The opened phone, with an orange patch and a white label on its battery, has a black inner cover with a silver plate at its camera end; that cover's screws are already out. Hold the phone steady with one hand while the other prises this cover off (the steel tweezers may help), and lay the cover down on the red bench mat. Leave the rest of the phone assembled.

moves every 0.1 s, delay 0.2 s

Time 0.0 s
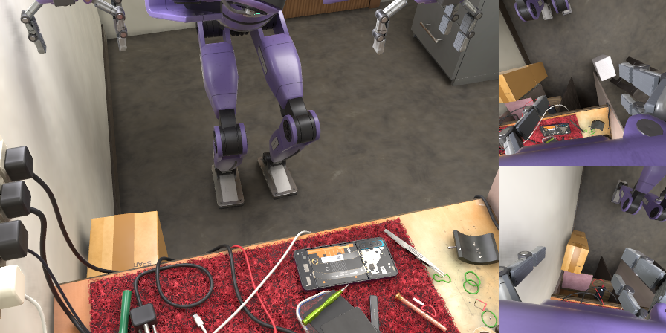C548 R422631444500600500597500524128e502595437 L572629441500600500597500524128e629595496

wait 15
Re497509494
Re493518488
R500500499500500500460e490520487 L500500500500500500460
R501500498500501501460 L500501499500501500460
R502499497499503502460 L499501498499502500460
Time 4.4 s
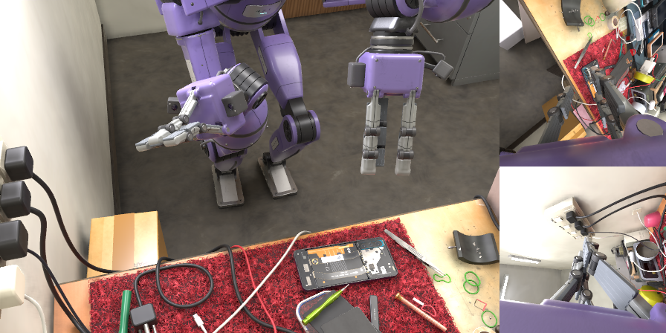C548 R468626377460471413531585457000e478718469 L551647388499583444495444418040e618605474

R534527493515466522500 L493508483492525480500
R537527493513467521500 L494508484492525479500
R539526493512467519500 L495507485493525478500
R541526491512468517500e440455481 L496507486493523478500e495499496
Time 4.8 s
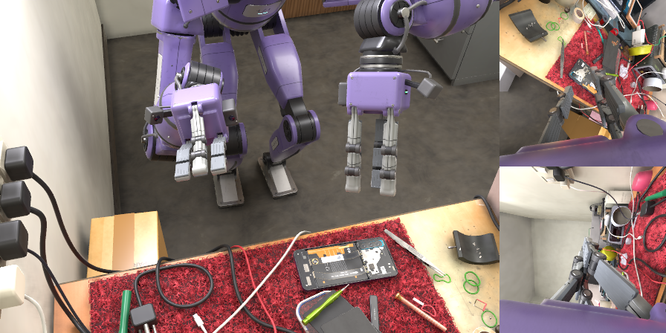C548 R481636374508485402517598486000e441716467 L548650381499577436454443432040e616607471

R542525490512470516500e457453475 L497508487494522479500e496498497
R543523490511473514500e474454471 L498507489494520481500
R541521489510476511500e488459469 L499506490495517483500
R537518489509480509500e501468469 L499505492496515484500
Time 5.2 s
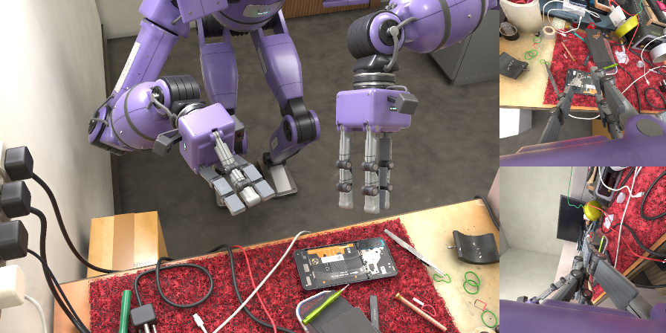C548 R501651371558514419489599509000e417699459 L546654374499570429414463464040e614607469

R533514490508483508500e511475471 L499505492496513485500
R529510491507486507500 L500504494497511488500
R525507492506490505500 L501503495498509490500
R520505493504493504500 L501503496498508492500
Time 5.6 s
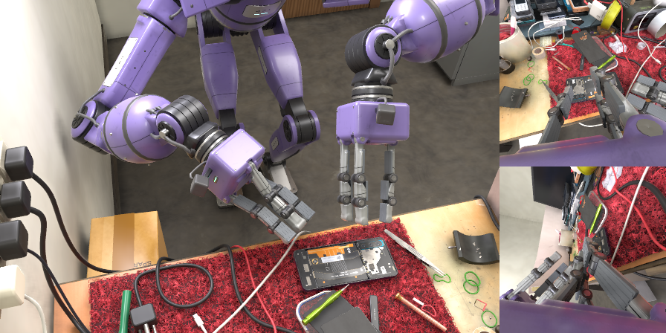C548 R518661367575534444471594517000e417686447 L546656370499566425402485488040e613607468

R514504494503495503500 L500502497498506494500
R509502496502497502500 L501502499499503496500
R506501498501498501500 L500501499500502498500
R502500499500499501500 L500500499500501499500
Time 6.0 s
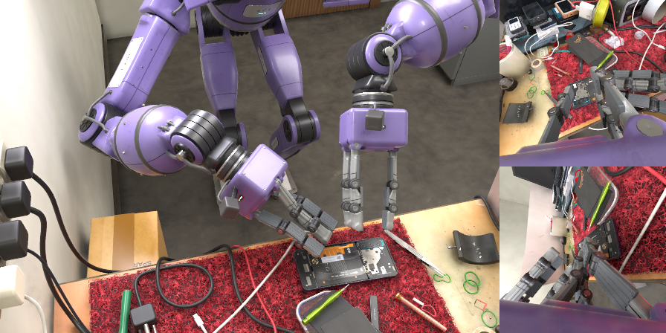C548 R527665364579542456463591520000e424681440 L546657368498564423400498500040e613607468

hold
hold
hold
hold
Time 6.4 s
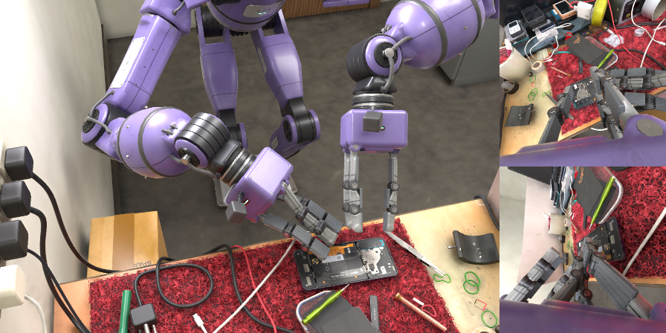C548 R529665364579544458461590520000e425680438 L546657368498564423400500502040e613607468

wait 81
R502502495 L501503498500496500500
R503505491 L503506495500491500500
R503510491 L503509493500488500500
R502514493 L503510494500486500500
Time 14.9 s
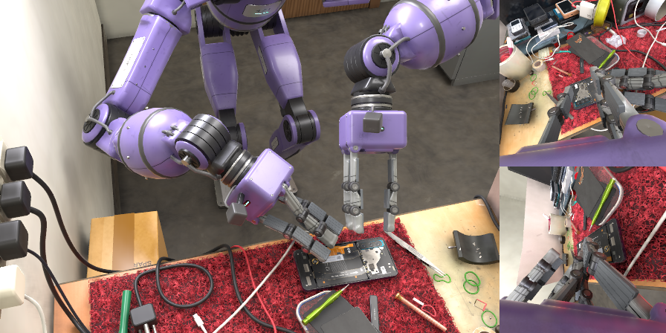C548 R529665363579544458461590520000e426680438 L547658368502564423400500498040e612607467

R502515496 L503510496500486499500
R501513498 L502510498500487500500
R500512499 L502508499500491500500
R500511500 L501505500500495500500
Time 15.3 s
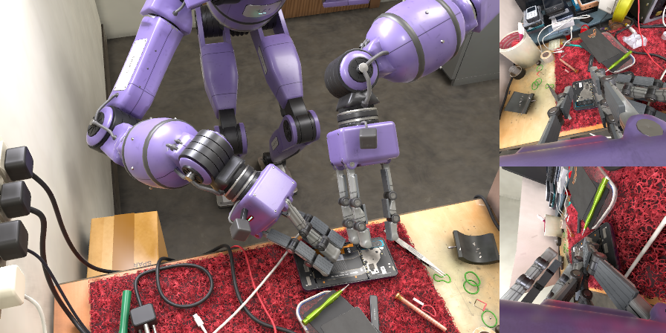C548 R531671360579544458461590520000e428682438 L548663365517564425403500478040e605609461

R500511500 L501505500
R501513500 L502506500
R501513500 L504504500
L505502500
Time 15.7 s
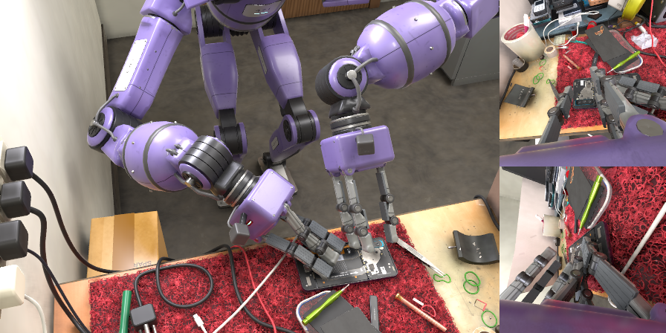C548 R530673360580542457462591519000e427684440 L549665365522564427404500471040e602610459

L505502499
L504502499
L505502499
L507502499
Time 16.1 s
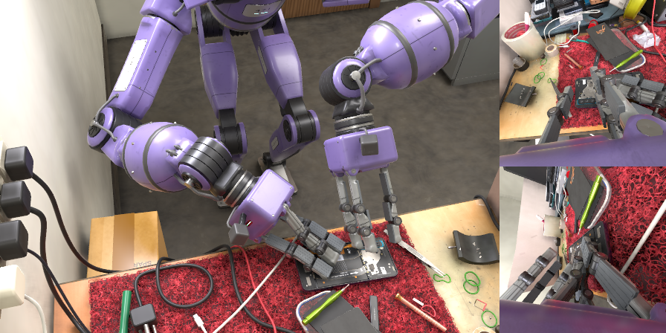C548 R530673360580542457463591519000e427685440 L550665366521564426404499471041e604611459

L508501500
L509501500
L508500500
L508499499e499494501
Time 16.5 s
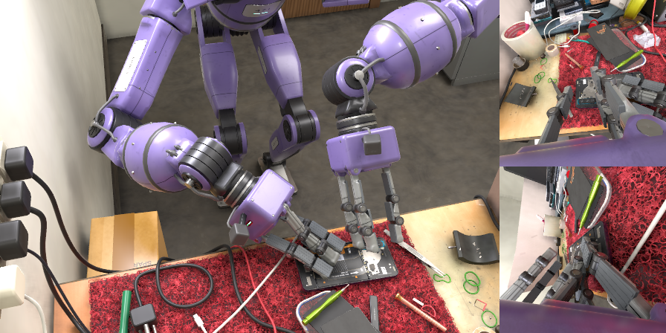C548 R530673360580541457463591519000e427685440 L551665366521564426404498472042e605611460

L507499499
L506499499
L505500499501501498500
L504500500501503497500
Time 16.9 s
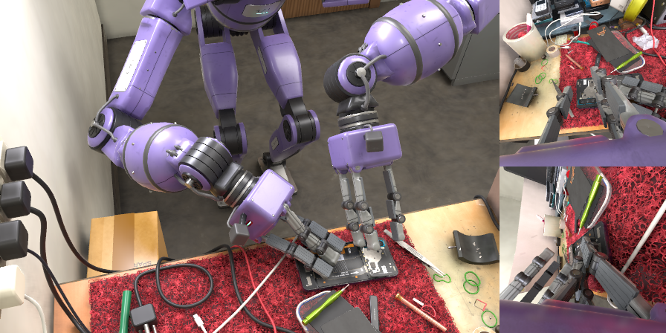C548 R530673360580541457463591519000e427685440 L551664366520564426404498472043e605610461

L503500501501505498500
L503499502501507498500
L503500503500508498500
L503500503500509498500
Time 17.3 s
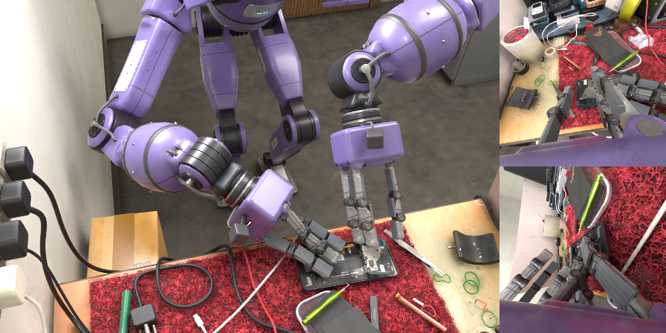C548 R530673360580541457463591519000e427685440 L551663367516564425403498478042e607609462

L503501503501510499500
L504502503501510499500
L504504502500510499500
L500504502500509499500
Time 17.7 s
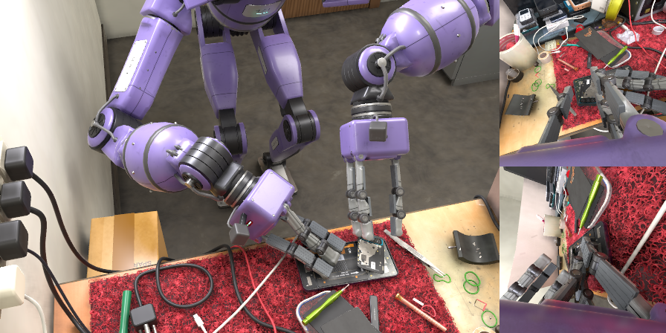C548 R530673360580541457463591519000e427685440 L550662368507564423400499490041e612609466

L499504502500506499500
R500512499 L499504501500503500500
L498504500
L497503500
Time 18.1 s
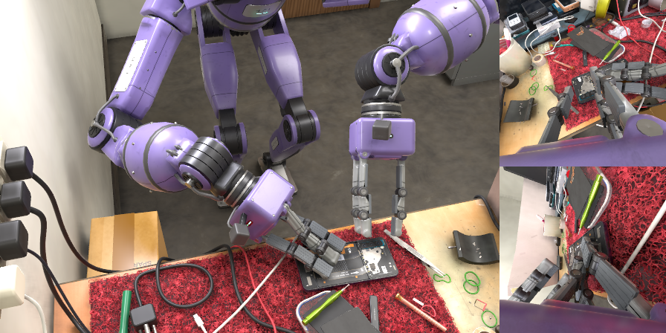C548 R530673360580541457463591519000e427685440 L551664370498564423400500503040e616610470

L496501501
L496498501
L497495500
L499493499
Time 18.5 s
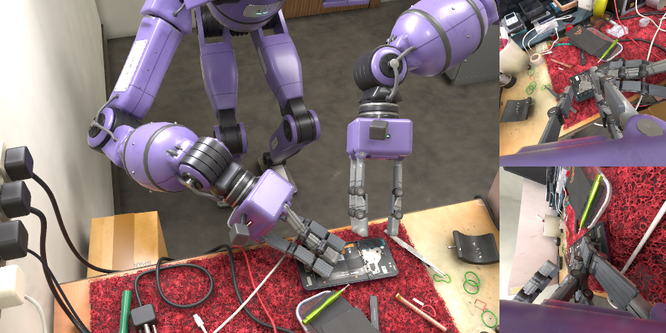C548 R530673360580542457463591519000e427685440 L550664371497564423400500503040e616611470

L500495499
hold
hold
hold
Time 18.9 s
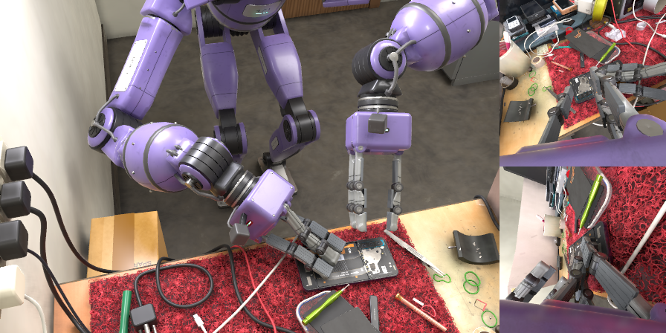C548 R530673360580542457463591519000e427685440 L549661371497564423400500503040e616609470

hold
L501502498
L501503498
hold
L500502498
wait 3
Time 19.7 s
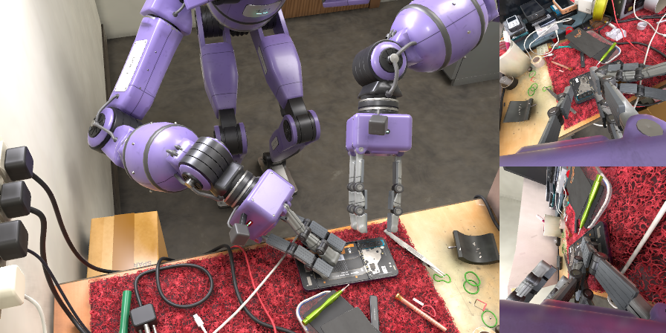C548 R530673360580542457463591519000e427685440 L549662371497564423400500503040e616610470

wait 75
L500501498501499500500
L499501493501494500500
L498502487500487500500
L498506486500483500500
L499508489500481500500e471498479
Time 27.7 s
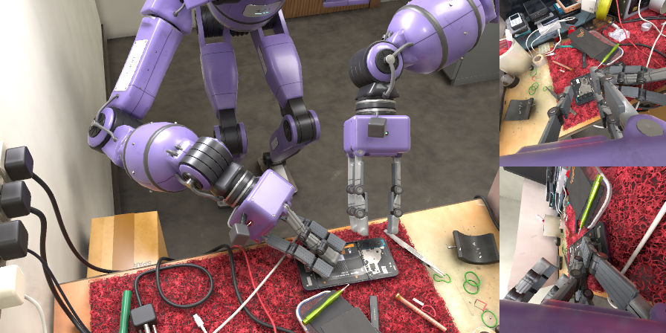C548 R530673360580542457463591519000e427685440 L549662369500564423400500500040e614609468

L500508493500485499500e477497485
L500505497500490499500e487502491
L502506499e495502496
L502506499e500500500
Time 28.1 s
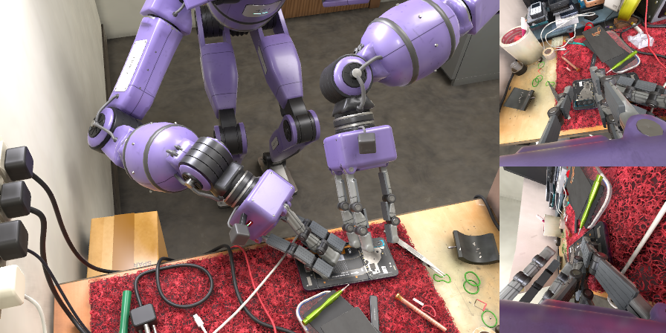C548 R530673360580542457463591519000e427685440 L549664365521564426404500473040e604609460

L504505499e502501501
L505503500
L506503500
L506503500
